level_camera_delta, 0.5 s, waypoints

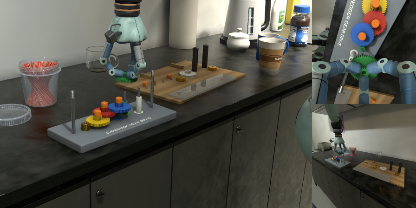R -61 338 1114, 0 100 0, -64 0 77, 12, tips 0 -14 132, 12 7 132, -13 7 132. Base. Camera 447, 1 34 94, 100 -3 0

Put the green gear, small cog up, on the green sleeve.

R498507486500499500488t500502499i497498499m502499499 B500500500
